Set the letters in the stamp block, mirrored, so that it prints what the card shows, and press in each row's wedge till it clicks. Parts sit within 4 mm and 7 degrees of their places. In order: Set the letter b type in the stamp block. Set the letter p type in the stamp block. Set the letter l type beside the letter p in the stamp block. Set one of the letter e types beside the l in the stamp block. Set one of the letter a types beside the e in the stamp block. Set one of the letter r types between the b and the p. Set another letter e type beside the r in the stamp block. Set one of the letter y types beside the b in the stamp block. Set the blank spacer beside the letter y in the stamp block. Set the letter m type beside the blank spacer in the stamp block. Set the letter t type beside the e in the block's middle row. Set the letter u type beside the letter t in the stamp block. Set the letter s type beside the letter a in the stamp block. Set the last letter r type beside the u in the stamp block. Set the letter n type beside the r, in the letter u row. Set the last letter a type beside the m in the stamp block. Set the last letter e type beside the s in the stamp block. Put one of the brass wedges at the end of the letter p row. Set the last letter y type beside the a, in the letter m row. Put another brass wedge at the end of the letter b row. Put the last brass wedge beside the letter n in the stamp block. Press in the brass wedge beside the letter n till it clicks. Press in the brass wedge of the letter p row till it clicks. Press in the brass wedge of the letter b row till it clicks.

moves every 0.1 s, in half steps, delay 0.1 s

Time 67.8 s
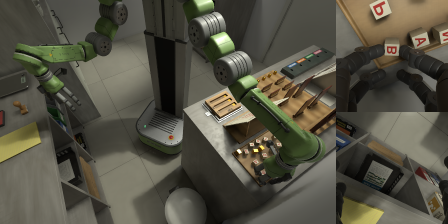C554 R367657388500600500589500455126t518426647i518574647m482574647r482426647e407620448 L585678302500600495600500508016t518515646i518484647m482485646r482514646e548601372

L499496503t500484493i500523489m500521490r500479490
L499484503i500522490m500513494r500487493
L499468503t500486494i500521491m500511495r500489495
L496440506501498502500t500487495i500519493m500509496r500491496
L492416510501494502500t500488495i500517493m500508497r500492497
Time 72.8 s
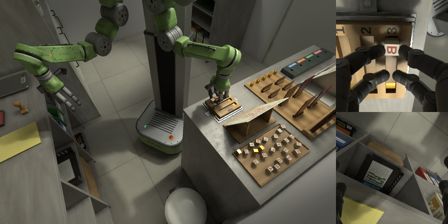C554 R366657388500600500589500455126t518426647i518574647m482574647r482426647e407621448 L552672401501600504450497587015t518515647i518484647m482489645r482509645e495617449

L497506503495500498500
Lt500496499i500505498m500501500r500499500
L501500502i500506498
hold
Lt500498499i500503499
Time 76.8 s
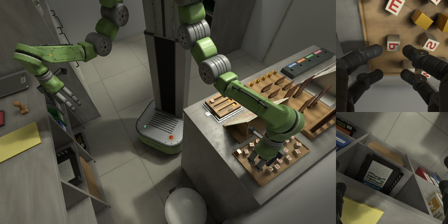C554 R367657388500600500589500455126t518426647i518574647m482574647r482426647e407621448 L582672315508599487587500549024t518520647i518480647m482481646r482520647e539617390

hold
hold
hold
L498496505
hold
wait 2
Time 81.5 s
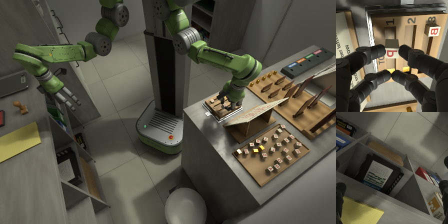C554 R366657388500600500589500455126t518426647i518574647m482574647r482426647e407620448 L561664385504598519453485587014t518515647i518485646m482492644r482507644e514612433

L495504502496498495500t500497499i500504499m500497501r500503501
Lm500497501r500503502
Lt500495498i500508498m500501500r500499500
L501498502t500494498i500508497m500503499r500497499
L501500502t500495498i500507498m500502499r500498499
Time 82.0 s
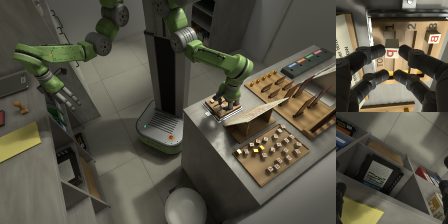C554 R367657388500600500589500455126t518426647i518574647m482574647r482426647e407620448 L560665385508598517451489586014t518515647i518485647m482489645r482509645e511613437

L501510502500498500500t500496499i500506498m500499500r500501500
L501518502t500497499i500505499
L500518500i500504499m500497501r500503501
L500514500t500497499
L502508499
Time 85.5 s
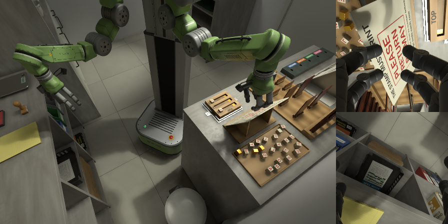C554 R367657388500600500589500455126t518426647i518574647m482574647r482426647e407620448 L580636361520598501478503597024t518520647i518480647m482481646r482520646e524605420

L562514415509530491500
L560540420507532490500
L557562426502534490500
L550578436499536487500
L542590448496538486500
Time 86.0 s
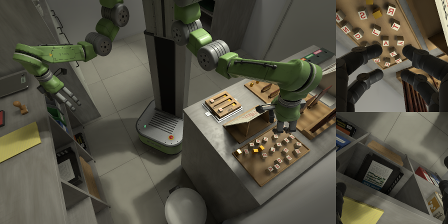C554 R367657388500600500589500455126t518426647i518574647m482574647r482426647e407620448 L597645339527596502507496600024t518520647i518480647m482481646r482520646e537607399

L536596458492542486500
L527592472487546482500
L517582488486548480500
L507560501488536483500
L501534506491522489500
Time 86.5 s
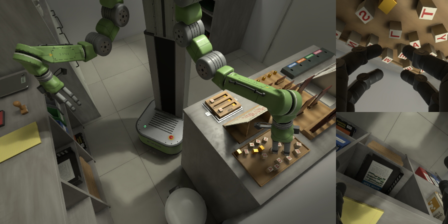C554 R367657388500600500589500455126t518426647i518574647m482574647r482426647e407620448 L605668330537591482545499589024t518520647i518480647m482481646r482520646e537620401

L499516507495512494500
hold
L499500503
hold
L499500503
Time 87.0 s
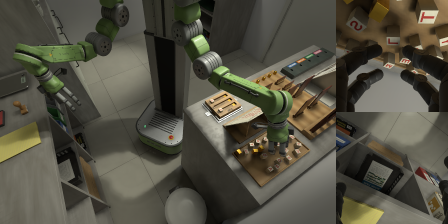C554 R367657388500600500589500455126t518426647i518574647m482574647r482426647e407620448 L605671330539589477551500586024t518520647i518480647m482481646r482520646e535624405

L500508504
L500516504
L500518504
L499514503
L499510503
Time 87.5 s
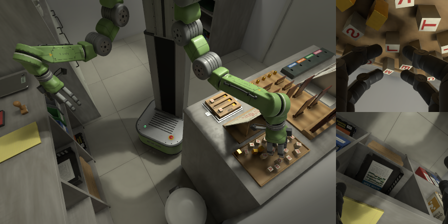C554 R367657388500600500589500455126t518426647i518574647m482574647r482426647e407620448 L605675330539589477551500586024t518520647i518480647m482481646r482520646e534625406

Lt500497500i500503500m500502500r500498500
L499500503t500495500i500505500m500504500r500496500
Lt500495500i500505500m500504500r500496500
Li500504500m500504500r500496500
Lt500496499i500506498m500505499r500495499
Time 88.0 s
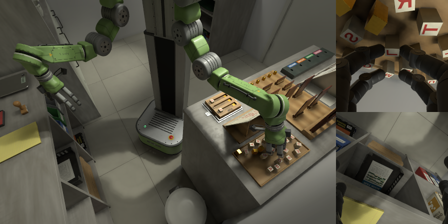C554 R367657388500600500589500455126t518426647i518574647m482574647r482426647e407620448 L605676330539589477551500586016t518516647i518484647m482484646r482517646e534625406

L501498502t500490496i500515494m500513495r500487495
Lt500484493i500523489m500520490r500480490
Lt500485493r500484492
L499496503t500485494i500521491m500511496r500490496
L499486503t500486495i500520492m500509497r500491497
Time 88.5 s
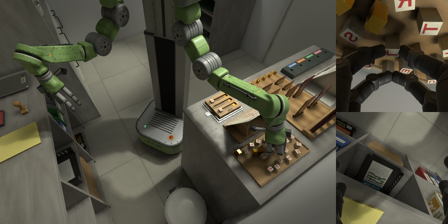C554 R367657388500600500589500455126t518426647i518574647m482574647r482426647e407620448 L606676330539589477551500586012t518514646i518486646m482495642r482506642e534625406

L499470503t500487495i500519492m500508497
L503450497503498503500t500489495i500517493m500506497r500493497
L505434491505496506500t500492497i500513495m500502499r500497499
L505422491508496512500t500494497i500510496m500499500r500501500
L502418499513500518500t500495498i500508498m500498501r500502501
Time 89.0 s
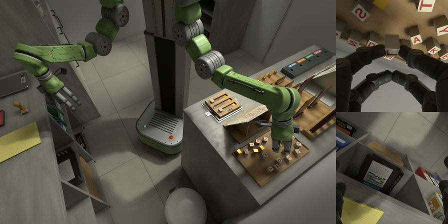C554 R367657388500600500589500455126t518426647i518574647m482574647r482426647e407620448 L606664329536591480550499587013t518514647i518485646m482494643r482507643e537621403

L490410518511508524500t500496498i500506498m500497501r500504501
L476404539505518526500t500494498i500508497m500499500r500501500
L463410559501528526500i500509497e510464522
L455418571495536524500t500492497i500511496m500504499r500496499e503474536
L450432578488542523500t500490496i500513495m500505498r500494498
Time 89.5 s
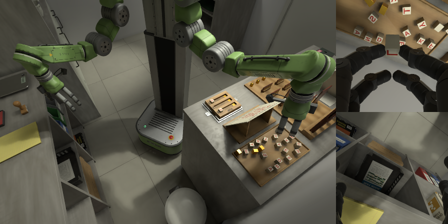C554 R367657388500600500589500455126t518426647i518574647m482574647r482426647e407620448 L600641337514597481562507578014t518515646i518485647m482492644r482509644e543609401

L445446582484548523500i500514495m500505498
L444468580478554519500t500492497i500512495m500503499r500498499
L445490578473558514500t500493498i500511496m500501500r500499500
L446520575470562507500t500494498i500510497m500499500r500501500
L448544570466568502500i500509497
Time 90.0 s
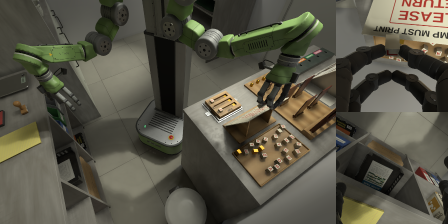C554 R367657388500600500589500455126t518426647i518574647m482574647r482426647e407620448 L585631358486591462588529537013t518515647i518485647m482493644r482507644e536606417

L448562565468572497500t500495498i500507498m500498501r500502501
Re500502500 L448568561472574491500i500506498m500497501r500503501e459518532
Re500504500 L450568554476576485500t500496498e459504525
L450564549479576479500e460506518
L449560547483574472500t500495498i500508497m500501500r500499500e455510518
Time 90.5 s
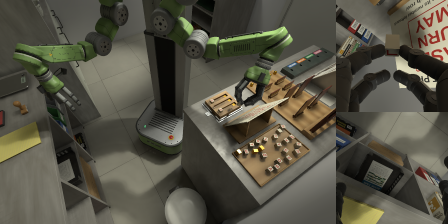C554 R367657388500600500589500455126t518426647i518574647m482574647r482426647e407620448 L570648373464582456591521465014t518515646i518485647m482490645r482510645e524613428

L450556545486570469500t500492497i500512495m500506498r500495498e452510520
L454552538489566470500t500488496i500516493m500510496r500490496e452512520
L460546533489558472500e455518518
L474534525493542479500t500490496i500515494m500505498r500495498
L485520516496526486500t500492497i500512496m500502499r500498499
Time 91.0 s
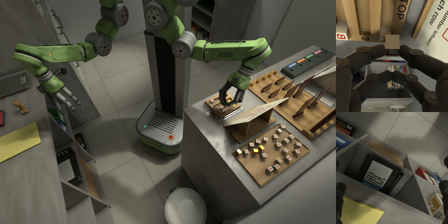C554 R366657388500600500589500455126t518426647i518574647m482574647r482426647e407621448 L558662384464588468557493418013t518514647i518485646m482494643r482506643e511617433

L494508507498512495500t500494497i500509497m500499500r500501500
Lt500495498i500507498m500497501r500503501
Lt500496498i500506498m500497501r500504501
Lt500495499i500507498m500499501r500502501
Lt500493498i500510497m500502500r500498500
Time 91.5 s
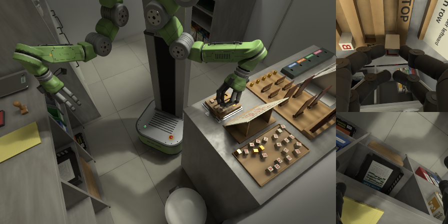C554 R367657388500600500589500455126t518426647i518574647m482574647r482426647e407621448 L557664385465589469550490414014t518515646i518485647m482491644r482510644e509619435

Lt500491497i500513495m500505498r500495498
Lt500493497i500511496m500503499r500497499
L503500501t500494498i500509497m500499500r500501500
Lt500496498i500507498m500497501r500503501
Li500506498m500496501r500503501
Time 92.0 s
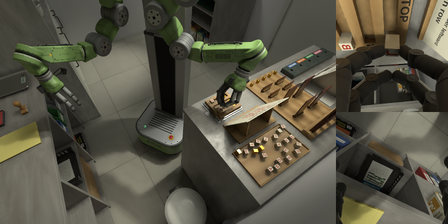C554 R367657388500600500589500455126t518426647i518574647m482574647r482426647e407621448 L557664385465589469550490414014t518514647i518485647m482493644r482508644e509619434

Lt500497499i500505498m500496501r500503501
hold
L501504502t500493498i500510496m500503499r500497499
L502516504501502502500t500492497i500511496m500506498r500495498
L502520504t500492497
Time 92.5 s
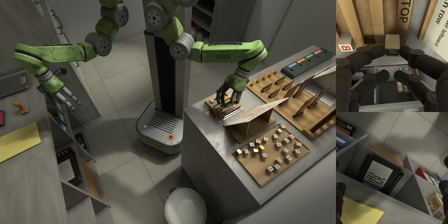C554 R366657388500600500589500455126t518426647i518574647m482574647r482426647e407621448 L557665385465589469550490414014t518515647i518485647m482491645r482510644e509619434

L501518502501500502500t500493497i500510496m500502499r500498499
L501510502t500495498i500508498m500498501r500502501
L498506505t500496498i500506498m500497501r500503501
L500504504503500501500m500497501
L500506500507500506500t500496499i500506498m500497501r500503501
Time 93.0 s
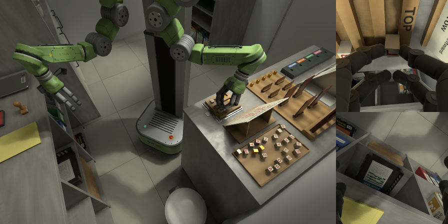C554 R367657388500600500589500455126t518426647i518574647m482574647r482426647e407621448 L557669385464588470549491414014t518515646i518485647m482492644r482509644e509621434

L502508495510500507500t500494498i500509497m500501500r500499500
L501512493511500506500t500490497i500514495m500507498r500493498
L498510495511500504500t500490496i500514494m500508497
Lt500492497i500512495m500504498r500496498
Lt500494498i500510497m500499500r500501500
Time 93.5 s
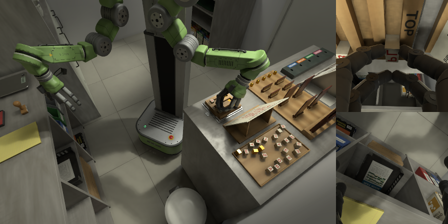C554 R367657388500600500589500455126t518426647i518574647m482574647r482426647e407621448 L557671384459589478550502413013t518514647i518485647m482494644r482507644e514620433

Lt500495499i500507498m500497501r500502501
L501500502t500496498i500506498m500497501r500503501
Lt500496498i500505498m500496501r500504501
Lt500497498r500504501
Lt500498499i500503499m500499500r500501500
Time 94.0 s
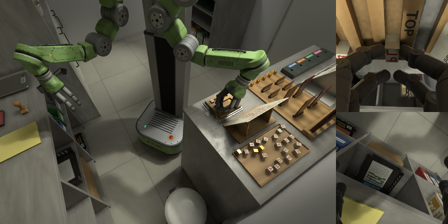C554 R367657388500600500589500455126t518426647i518574647m482574647r482426647e407621448 L557671384460589478550501413014t518515647i518484647m482490645r482511645e514620432

Lt500500501i500501500m500502499r500498499
Lt500501500i500499500m500501499r500498499
Lt500501500i500498500m500499500r500500499
Lt500502500i500498500r500502500
Lt500503500i500497500m500497501r500503501
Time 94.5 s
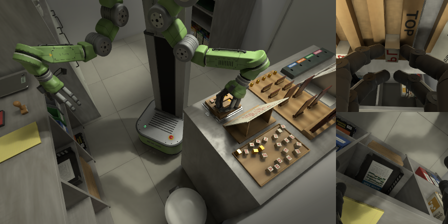C554 R367657388500600500589500455126t518426647i518574647m482574647r482426647e407621448 L557671384460589478550501413018t518517647i518483647m482490644r482510644e514620432

Lt500503500m500495501r500505501
Lm500494502r500505502
Li500500499m500494501r500505501
Lm500496501r500504501
L501492502i500499500m500496501r500504501
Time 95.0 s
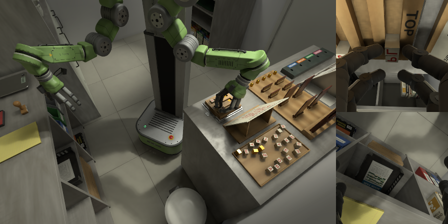C554 R367657388500600500589500455126t518426647i518574647m482574647r482426647e407621448 L557671384460589478550501413023t518520647i518481647m482483646r482517646e514620432

L501478502i500499500
L506458499499496498500m500498500
L518438496498488496500
L538428487501476493500
L564426477505464491500
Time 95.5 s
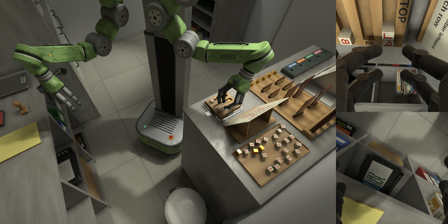C554 R367657388500600500589500455126t518426647i518574647m482574647r482426647e407621448 L560661383463590475555500417024t518520647i518480647m482480646r482519646e514615432

L583428471509454491500
L595432468516448493500e566472466
L596438465523444492500e570474460
L595440463527438486500e567470454
L593448458530434484500e566466446
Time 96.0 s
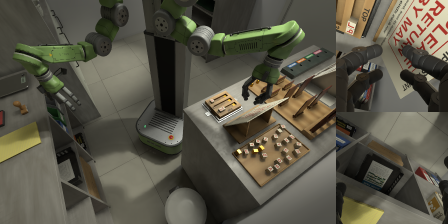C554 R367657388500600500589500455126t518426647i518574647m482574647r482426647e407621448 L584643374483596477587504451024t518520647i518480647m482480646r482520646e528607425

L590462451533432485500
L587482445534428489500
L583500441533424490500
L577516437527422488500
L570530436520422480500
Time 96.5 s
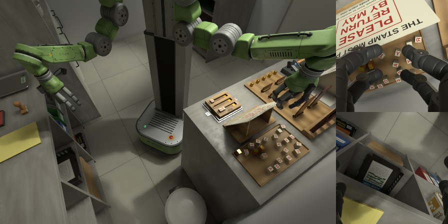C554 R367657388500600500589500455126t518426647i518574647m482574647r482426647e407621448 L608637360499600504599500517024t518520647i518480647m482480646r482520646e548595406

L561542435512420473500
L553550437503420468500
L545556440495422465500
L538562443490424463500
L532568448482426460500
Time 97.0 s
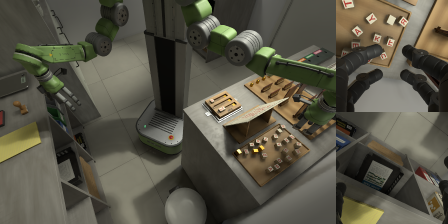C554 R367657388500600500589500455126t518426647i518574647m482574647r482426647e407621448 L624650343516597516558478578024t518520647i518480647m482480646r482520646e559593389

L525572454475428459500
L518570461469434461500
L511564471466440465500
L506552480470452472500
L501538488478470479500
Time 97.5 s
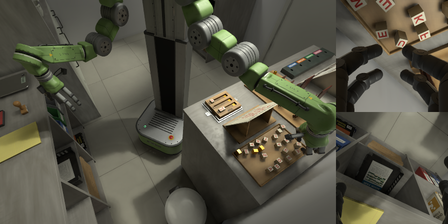C554 R367657388500600500589500455126t518426647i518574647m482574647r482426647e407621448 L630667331539591511493491599024t518520647i518480647m482480646r482520646e557600383

L498522495488484488500
L498510501
L499502503497500499500
hold
L499498503
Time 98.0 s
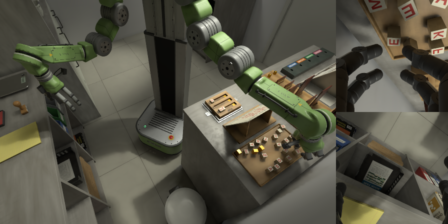C554 R367657388500600500589500455126t518426647i518574647m482574647r482426647e407621448 L631671330544589508482500598024t518520647i518480647m482480646r482520646e554604384

hold
L499500503
L500508504
L501516506
L501516506
L500514504
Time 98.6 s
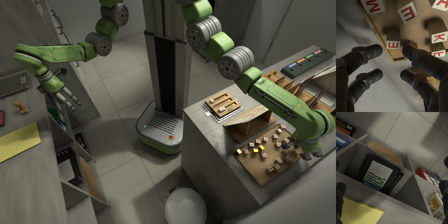C554 R367657388500600500589500455126t518426647i518574647m482574647r482426647e407621448 L631673330544589508482500598024t518520647i518480647m482480646r482520646e554604384

L499508503
L498504501t500496500i500503500m500502500r500498500
Lt500494500i500505500m500505500r500495500
L499498503i500505500
Li500504500m500504500r500496500
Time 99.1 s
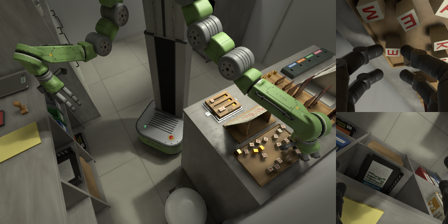C554 R367657388500600500589500455126t518426647i518574647m482574647r482426647e407621448 L631676330544589508482500598018t518516647i518482647m482482646r482518647e555605383

Lt500494497i500509496m500507497r500492497
Lt500488494i500517492m500515493r500485493
L499496503t500487494i500517492r500486493
L499484503t500488495m500509496r500492496
L499468503t500487495i500518493m500507497r500493497
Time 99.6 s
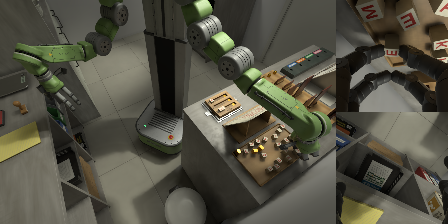C554 R367657388500600500589500455126t518426647i518574647m482574647r482426647e407621448 L631676330544589508482500598013t518514646i518485646m482493642r482506642e555605384

L498442505503502501500t500487494i500518492m500508497
L493420510503508503500
L484402518507520510500t500488495i500517493m500507497
L473398532515534518500m500506497r500494497
L462402546517548523500
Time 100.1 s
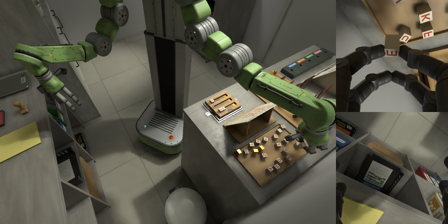C554 R367657388500600500589500455126t518426647i518574647m482574647r482426647e407621448 L629659332542590507490497599013t518514646i518485646m482494642r482506642e553602387

L453412556516560526500t500489496i500515494m500504498r500495498
L445424567513568529500
L438436572511572528500i500514494r500496498e487494548
L436450573505576526500t500490496i500513495m500503499r500497499e482498552
L435462571501578526500t500491496i500512495m500502499r500498499
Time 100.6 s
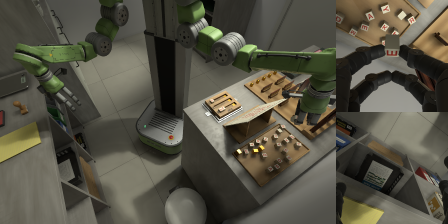C554 R367657388500600500589500455126t518426647i518574647m482574647r482426647e407621448 L615637346523597500547489588013t518514646i518485646m482494642r482506642e548599398

L433478570495578524500t500492497i500511496m500501500r500499500
L432494568492578521500
L433512565486578517500i500510496m500501500r500499500e464520556
L436528562481578515500t500493497m500501500r500499500e464530551
L436542557478580514500i500509497m500499500r500500499e461530549
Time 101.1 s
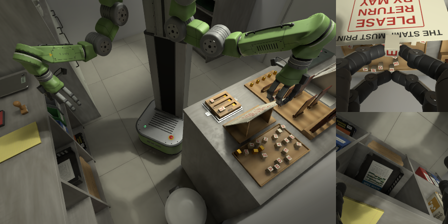C554 R367657388500600500589500455126t518426647i518574647m482574647r482426647e407620448 L597633364500599485594505534013t518514647i518485646m482493643r482507643e539601415

Re500498500 L434548554477578513500r500501500e458530543
Re500496500 L433558550475576507500t500494497e454534538
L431562547475578503500t500492497i500511496m500502499r500498499
L428566546473578499500t500490496i500514495m500505498r500495498
L428568544474576496500t500488494i500518492m500508496r500492496e443520530
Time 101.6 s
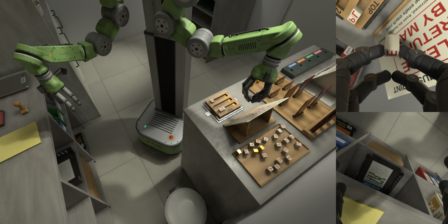C554 R367657388500600500589500455126t518426647i518574647m482574647r482426647e407620448 L578647377477593472591511461014t518514646i518484646m482492643r482507643e527611426

L434564539475568494500t500488495e444510526
Re500498500 L442556533478560490500t500487495i500519493m500508497r500492497e448516521
L459542525482542490500t500486495i500520492m500509497r500491497
L476526515489526494500t500486494m500509496r500491496
L490512507t500487495i500518493m500507497r500493497
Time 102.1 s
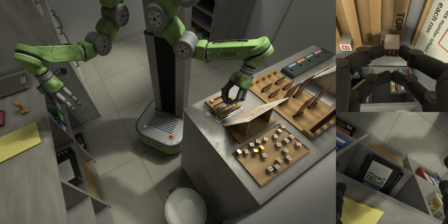C554 R366657388500600500589500455126t518426647i518574647m482574647r482426647e407620448 L562662386466589469555492417013t518513646i518485646m482494643r482506643e512617433

L497504503500504500500t500490496i500514495m500503499r500497499
L501500502t500493497i500510496m500499500r500501500
Lt500495498i500508497m500497501r500503501
L501500502t500496499i500506499m500496502r500505502
L501510502
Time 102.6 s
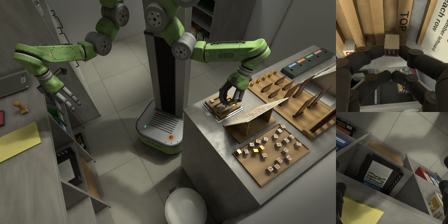C554 R367657388500600500589500455126t518426647i518574647m482574647r482426647e407620448 L560664387465589470550490414013t518514647i518484646m482492643r482507643e511618433

L503520501501498502500t500495498i500507498m500499501r500501501
L502520499t500496498i500506497m500499500r500501500
L501516502i500505498m500498500r500501500
L500510504t500497499i500504499m500497501r500502501
L500504504500500500500t500496499i500506498m500499500r500501500
